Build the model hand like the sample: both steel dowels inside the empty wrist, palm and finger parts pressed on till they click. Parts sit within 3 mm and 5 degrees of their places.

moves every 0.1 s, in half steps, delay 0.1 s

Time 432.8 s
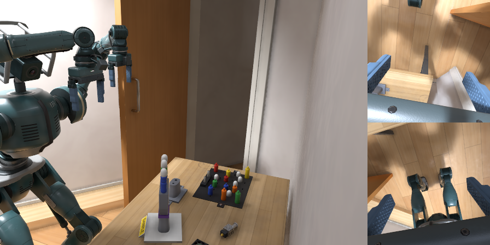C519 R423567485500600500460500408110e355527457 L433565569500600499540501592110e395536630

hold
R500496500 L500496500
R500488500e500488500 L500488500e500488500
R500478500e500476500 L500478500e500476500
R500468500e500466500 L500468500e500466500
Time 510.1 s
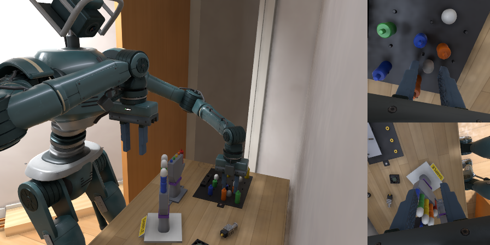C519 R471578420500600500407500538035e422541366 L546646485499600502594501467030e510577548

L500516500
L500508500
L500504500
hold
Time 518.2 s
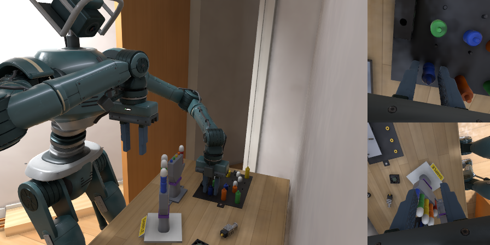C519 R471578420500600500407501538035e422541366 L529648486499600502592502461030e509579555

L500498500499500498470
hold
hold
hold
hold
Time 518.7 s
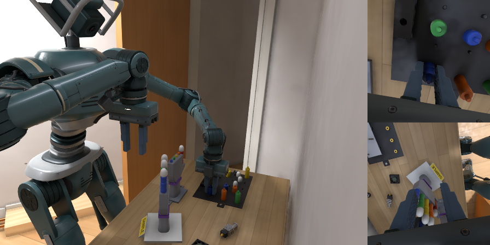C519 R471578420500600500407501538035e422541366 L529648486500600502592501461017e509579555

hold
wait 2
L500488500
L497470499
L488446496
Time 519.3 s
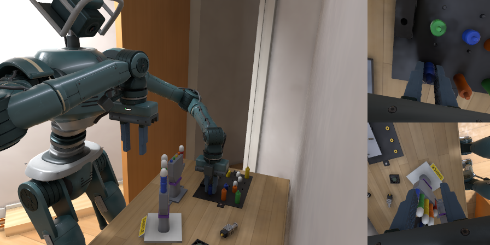C519 R471578420500600500407500538035e422541366 L529646486500600502592501461017e509578556

L474428496
L459418491
L447416487
L437420485501498502500
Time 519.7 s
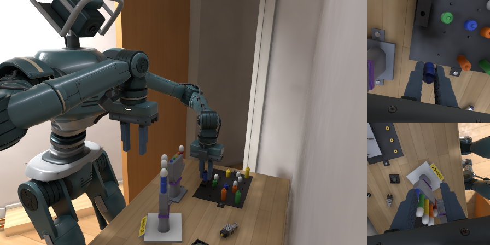C519 R471578420500600500407500538035e422541366 L522630484500600502592501461017e510573557

L433424485e512474486
L428428484
L426432483501498502500
L425444481e511472465
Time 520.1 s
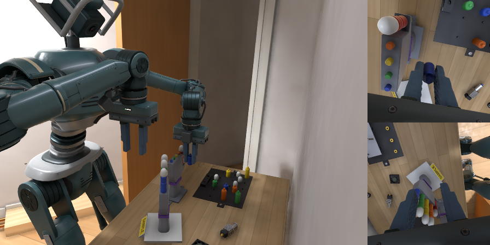C519 R471578420500600500407500538035e422541366 L507613481500600502593501462017e513568554

L430456484e512464467
L450478488e507478475
L469498493
L485504495
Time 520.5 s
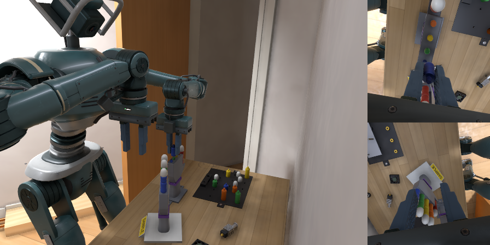C519 R471578420500600500407501538035e422541366 L494605477499600502593501463017e515562547

hold
hold
hold
L501510502
L501518502499500498500
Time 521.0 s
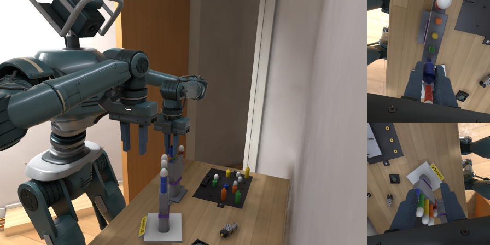C519 R471578420500600500407501538035e422541366 L493606477499600502593502463017e515563546

L500520500
L502520499
L500520500
L500520500
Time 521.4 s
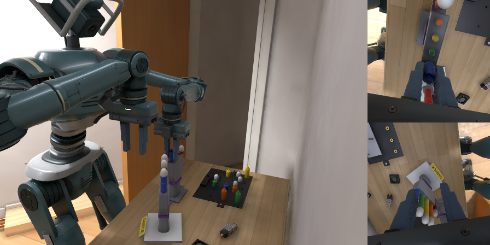C519 R471578420500600500407501538035e422541366 L493610477500600502593501463017e514565547

L500520500
L501526502
L501526502
hold
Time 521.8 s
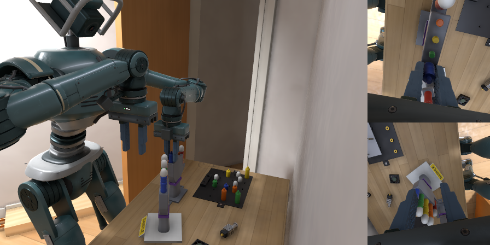C519 R470577420501600500407501538035e422541366 L493611477500600501593500463017e514566547

hold
L500512500
L500500500
L500496500
hold
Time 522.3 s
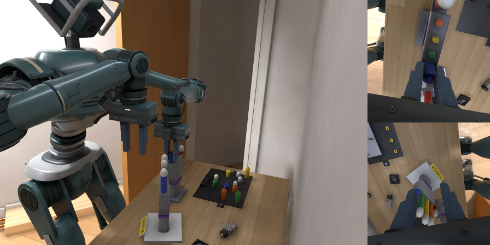C519 R471578420500600500407500538035e422541366 L493611477500600501593501463017e514566547

hold
hold
L500496500500500500513
hold
hold
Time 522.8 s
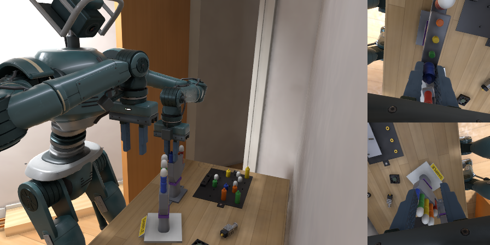C519 R471578420500600500407501538035e422541366 L493611477500600501593500463022e514566547

hold
L500500500
L500490500
L502476499
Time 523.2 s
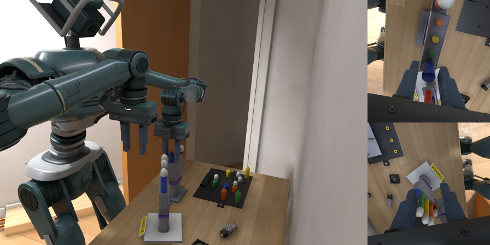C519 R471578420500600500407501538035e422541366 L493610477500600501593501463030e514565547

L508454499
L522440500e510450502
L553462497e508448510
L582498494e503476518
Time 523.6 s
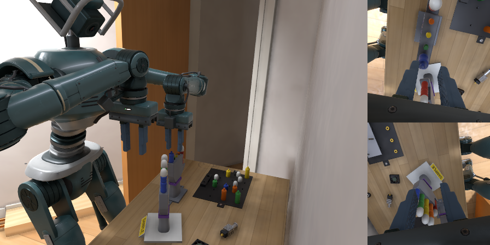C519 R471578420500600500407501538035e422541366 L497600477500600501593500463030e515559547

L593528494e499502513
L591544495
L586554494
L584558493
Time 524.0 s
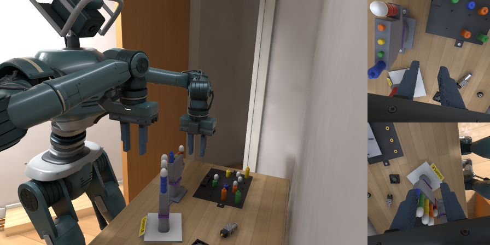C519 R471578420500600500407501538035e422541366 L517607476499600501593501463030e516557549

L582564494500502500500
L582564494
L579566493
L576566494
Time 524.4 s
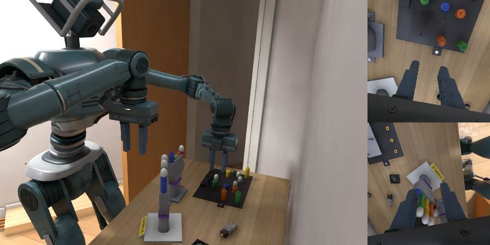C519 R471578420500600500407501538035e422541366 L535620475498600501593502462030e515562546

L569564495
L563558495
L546544496
L527528497
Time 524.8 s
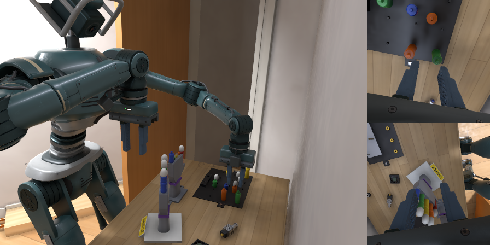C519 R471578420500600500407501538035e422541366 L550633474498600501593502462030e514567539

L512512497
hold
hold
L500502500
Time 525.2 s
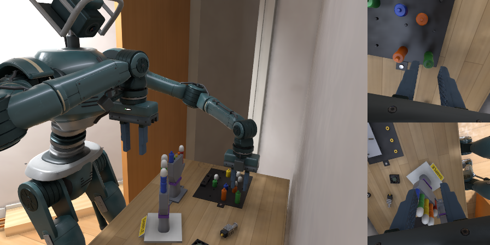C519 R471578420500600500407501538035e422541366 L552635474499600501592502462030e513568535

L500504500
L500514500
L500528500
L500544500
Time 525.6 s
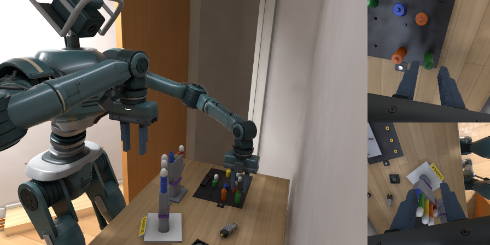C519 R471578420500600500407501538035e422541366 L552638474499600501593501462030e513569535

L500550500499502498500
L498544501
L500528500
hold
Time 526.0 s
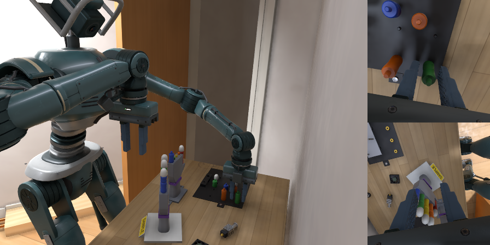C519 R471578420500600500407500538035e422541366 L552647474499600501592501461030e511573533

L500502500
L500500500500500500470
hold
hold
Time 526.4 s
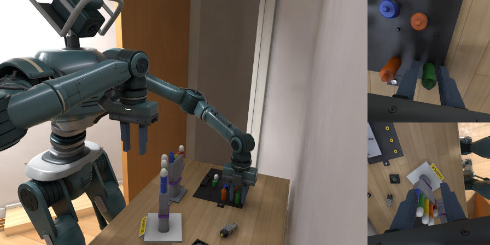C519 R471578420500600500407501538035e422541366 L552648474500600501592501461024e511574533

hold
hold
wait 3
L500486500
L496470502
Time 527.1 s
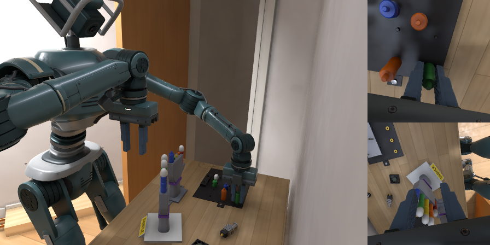C519 R471578420500600500407500538035e422541366 L552648474500600501592501461017e511574533

L484446504
L470426506
L449418508
L431422511e510468550
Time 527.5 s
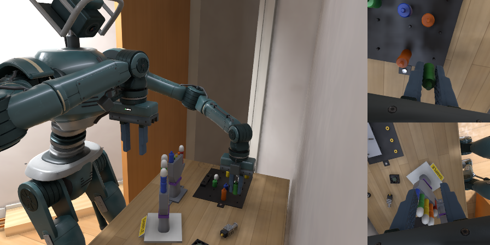C519 R471578420500600500407500538035e422541366 L549637475500600501592500461017e513570539

L418432512
L410440514501498502500
L407448515
L405452516
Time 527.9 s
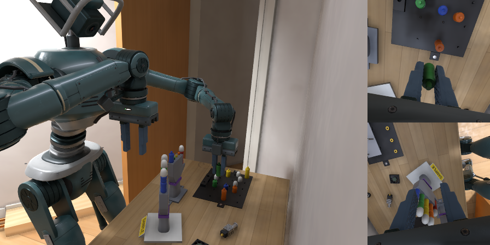C519 R471578420500600500407500538035e422541366 L532621477501600501592500462017e514565549

L400456516
L400460516501498502500e501488513
L404466514e502488506
L413472515
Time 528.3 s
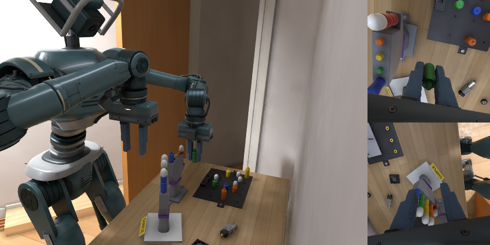C519 R471578420500600500407500538035e422541366 L511611480501600501593499463017e514562554

L435480510
L458488504
L481496501
L494500500
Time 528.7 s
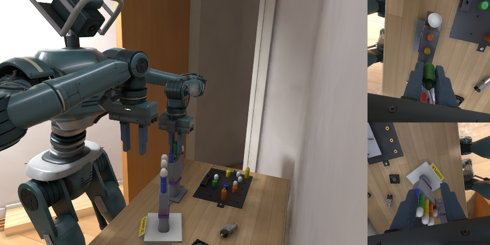C519 R471578420500600500407500538035e422541366 L496606482501600501593500463017e514561553

hold
hold
L500508500501500502500
L499518498
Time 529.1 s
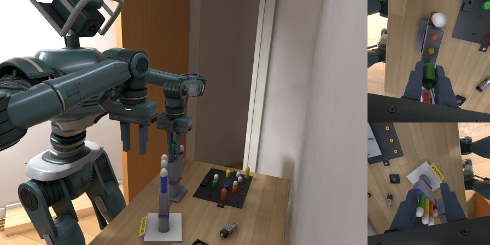C519 R471578420500600500407501538035e422541366 L496606482500600501593500463017e514562553

L499520498
L500518500
L501518502
L500522500
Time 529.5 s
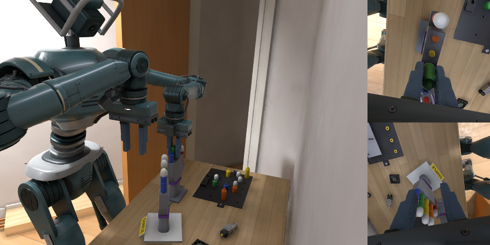C519 R471578420500600500407501538035e422541366 L495610482499600502593501463017e514563553

L500522500
L500526500
hold
L498526501
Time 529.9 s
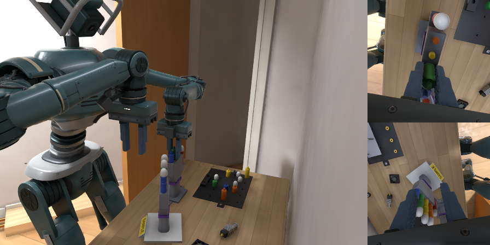C519 R470578420501600500407501538035e422541366 L495612482500600501593501463017e514564554

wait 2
L500512500
L500500500
L500496500
hold
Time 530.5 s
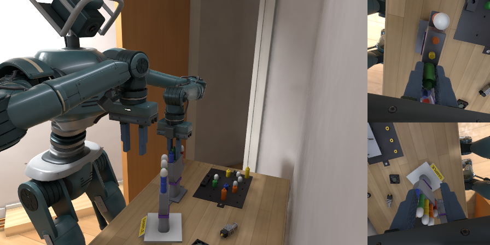C519 R471578420500600500407500538035e422541366 L495612482500600501593501463017e514564554

hold
hold
L500496500500500500513
hold
hold
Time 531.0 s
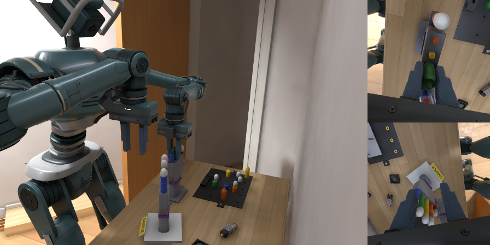C519 R471577420500600500407501538035e422541366 L495611482500600501593501463023e514564554

hold
L500500500
L501490502
L504480509
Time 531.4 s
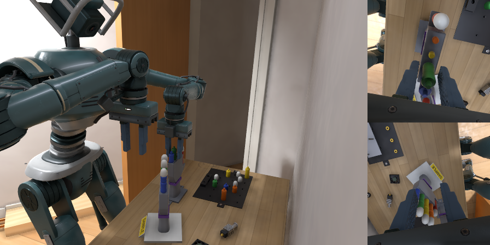C519 R471578420500600500407501538035e422541366 L495611482500600501593501463030e514564554

L515470531
L529464555501502502500
L542474574501508502500
L548490584500514500500
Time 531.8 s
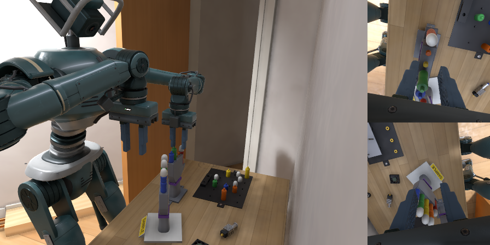C519 R471578420500600500407500538035e422541366 L500604491499600501592501462030e513561561

L555504585500518500500
L560514581502520499500
L568520574502522499500
L575526566500522500500
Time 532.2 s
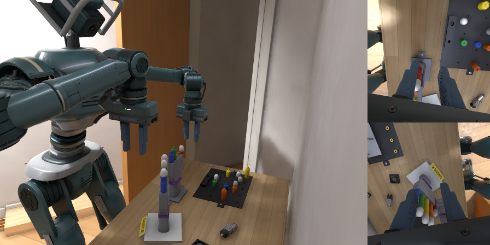C519 R471578420500600500407501538035e422541366 L512605509499600501586502449030e506558581

L583530554500524500500
L587534542502526499500e492498512
L590538528502526499500e504502494
L593538515499524498500e513508479
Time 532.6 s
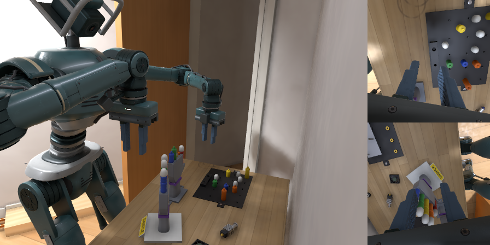C519 R471578420500600500407501538035e422541366 L531612521498600502575503434030e501557588

L595542504499524498500e520512466
L594542496499524498500
L592544487500522500500
L590548482502520499500
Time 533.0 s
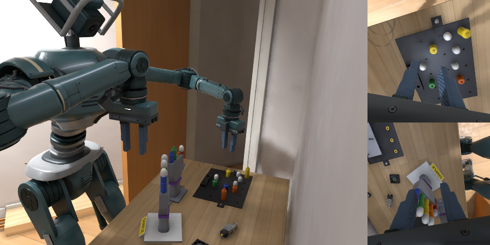C519 R471578420501600500407501538035e422541366 L551621522498600501563502422030e505560582

L581550481501518497500
L568548482499514498500
L545540488499508498500
L522530491
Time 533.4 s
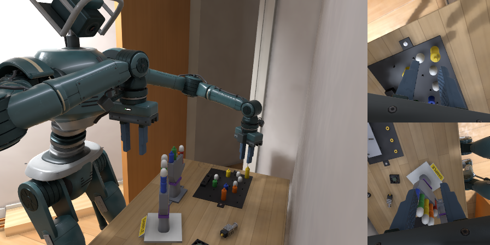C519 R471578420500600500407501538035e422541366 L567632520498600502553503415030e511564566

L508516494
hold
hold
hold
hold
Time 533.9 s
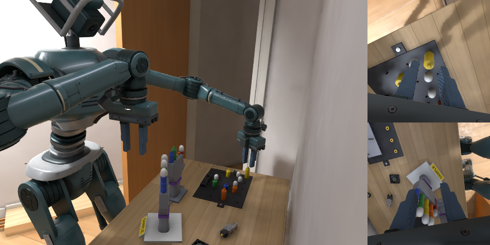C519 R471578420500600500407501538035e422541366 L569635519499600502553502415030e512566563

L499514498
L499530498
L499546498
L500554500499502498500
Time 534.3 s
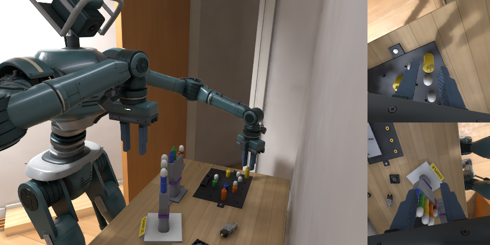C519 R471578420500600500407501538035e422541366 L569639519499600502553502415030e511568562

L500544500
L500528500
L500514500
hold
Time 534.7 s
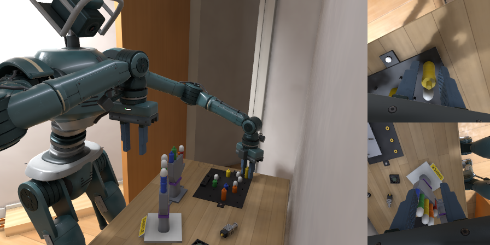C519 R471578420500600500407501538035e422541366 L569648519499600501552502415030e511572559

hold
L500500500500500500470
hold
hold
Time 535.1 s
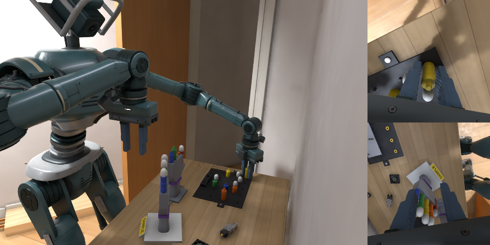C519 R471578420500600500407501538035e422541366 L569648519499600501552501414019e510572559

hold
hold
hold
L500486500
L496472495
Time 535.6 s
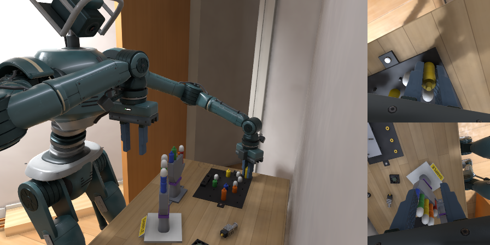C519 R471578420500600500407500538035e422541366 L569648519499600501552502414017e510572559

L481460480500496500500e502480516
L461454464500490500500e505476517
L444452450500484500500
L435452443501480502500
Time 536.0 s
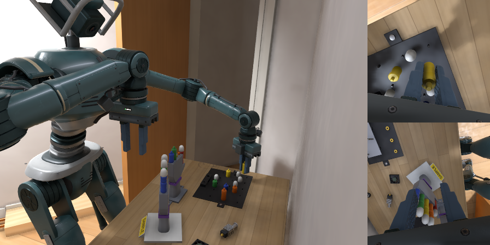C519 R471578420500600500407500538035e422541366 L563639513500600501556501417017e511568562

L430454441499478503500
L428454441498476501500
L424456447500476500500
L420456453501474502500
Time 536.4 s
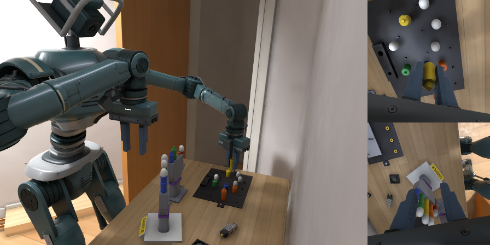C519 R471578420500600500407500538035e422541366 L548628500500600501569501428017e511566564

L416456459499474503500
L414456465498474501500
L410456472500474500500e504490494
L408458478501474502500e505488491
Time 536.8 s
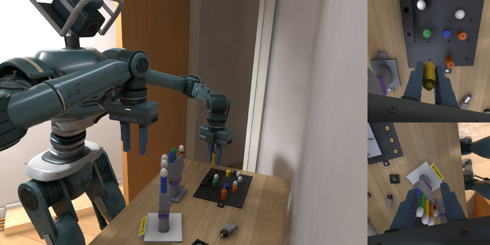C519 R471578420500600500407500538035e422541366 L529619491500600501582500443017e512565563

L407460485499476503500
L407462489499478503500
L411464494501482502500
L419470497501486502500
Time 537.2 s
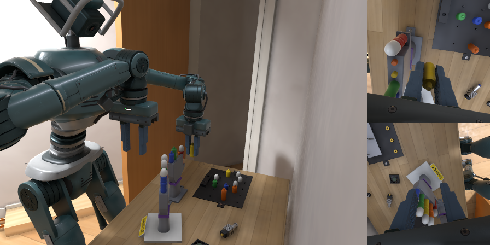C519 R471578420500600500407500538035e422541366 L509610487500600501591500458017e513563561

L440480497501490502500
L464492498
L485498500
L494500500
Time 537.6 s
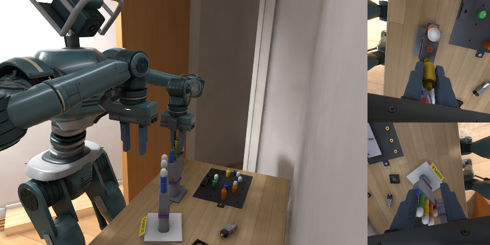C519 R471578420500600500407500538035e422541366 L498606487500600501593501463017e513563558

hold
hold
L502510499
L500520500
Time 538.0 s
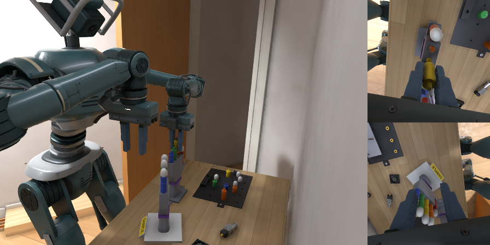C519 R471578420500600500407501538035e422541366 L497606487499600501593501463017e513563558

L500520500
L500518500
L500520500
L500522500
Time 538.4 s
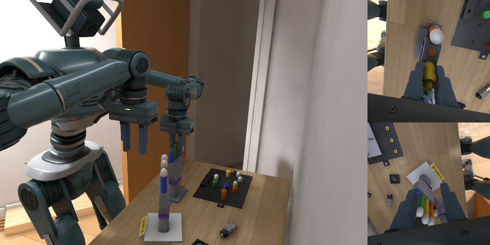C519 R471578420500600500407501538035e422541366 L497610487500600502593501463017e513565558

L500522500
L500524500
hold
hold
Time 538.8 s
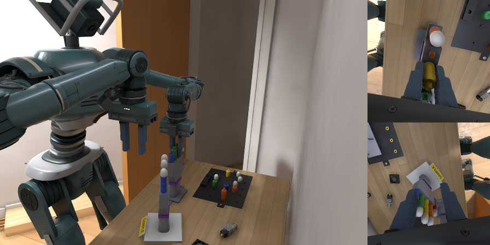C519 R470577420501600500407501538035e422541366 L497611487500600502593501463017e512566559

hold
hold
L499510498
L499498498
L499496498
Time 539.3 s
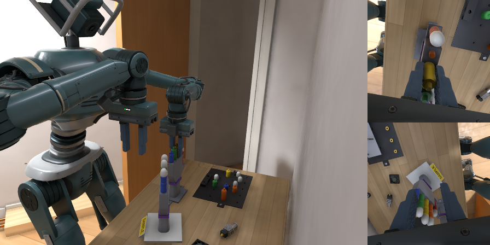C519 R471578420500600500407501538035e422541366 L497611487500600502593501463017e512566559

hold
hold
hold
L499496498500500500513
hold
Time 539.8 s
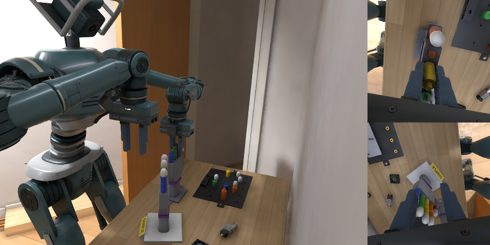C519 R471578420500600500407500538035e422541366 L497611487500600502593501463017e512566559

L500498500
hold
L501498502
L500490500
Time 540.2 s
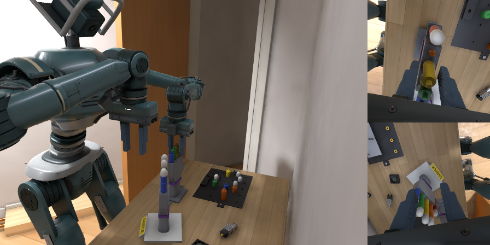C519 R471578420500600500407501538035e422541366 L497611487500600502593501463030e513566558

L500478500
L500454500e509464496
L506434500e513438495
L530438494500502500500e510446498
